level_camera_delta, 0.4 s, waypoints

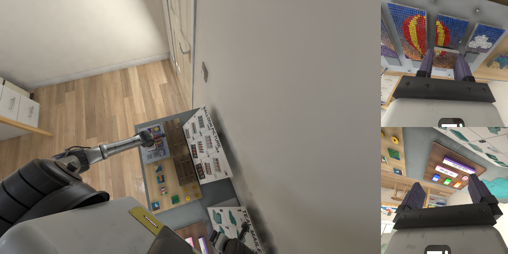R 128 717 -244, -17 98 -13, 79 6 -61, 94. L -254 925 224, 0 100 0, 29 0 -96, 44. Base. Camera 1794, 0 93 36, 100 0 0

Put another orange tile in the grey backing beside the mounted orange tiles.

R500500500 L500508500500500500490 B500500500
